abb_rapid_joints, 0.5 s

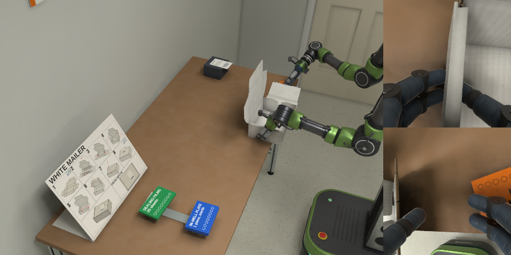R joints 34 7 86 71 -103 65, 534 -311 854, 44 40 -80, -1 -89 -46, 46, tips 0 -32 145, 12 31 147, -12 31 146. L joints -5 0 96 40 -72 80, 558 112 810, 44 -1 -90, -2 -100 0, 4, tips 0 13 143, 12 -8 145, -12 -8 144. Torso joints 646. Base. Camera 285 1591 2063, 30 -71 -63, -92 -39 0
T_ROB_R: MoveAbsJ [34.4,7.2,86.0,71.4,-103.4,64.8], vmax, fine, tool0;
T_ROB_R: g_MoveTo 45.6;
T_ROB_R: Set_thumb [0.0,-31.8,145.3];
T_ROB_R: Set_index [11.5,30.8,146.8];
T_ROB_R: Set_middle [-11.5,31.0,146.4];
T_ROB_L: MoveAbsJ [-5.4,-0.2,96.2,40.4,-71.6,80.2], vmax, fine, tool0;
T_ROB_L: g_MoveTo 3.8;
T_ROB_L: Set_thumb [0.0,12.6,142.9];
T_ROB_L: Set_index [11.5,-8.2,145.0];
T_ROB_L: Set_middle [-11.5,-8.4,144.5];
Set_torso [645.9];
Set_base [0.0,0.0,0.0];

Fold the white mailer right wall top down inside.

T_ROB_R: MoveAbsJ [22.3,0.7,101.2,70.2,-95.1,75.9], vmax, fine, tool0;
T_ROB_R: g_MoveTo 46.5;
T_ROB_R: Set_thumb [0.0,-31.9,145.3];
T_ROB_R: Set_index [11.5,30.9,146.7];
T_ROB_R: Set_middle [-11.5,31.3,146.5];
T_ROB_L: MoveAbsJ [-5.5,-0.2,96.1,40.4,-71.6,80.2], vmax, fine, tool0;
T_ROB_L: g_MoveTo 0.0;
T_ROB_L: Set_thumb [0.0,-2.5,136.4];
T_ROB_L: Set_index [11.5,7.9,136.4];
T_ROB_L: Set_middle [-11.5,6.7,136.4];
Set_base [0.0,0.1,0.0];
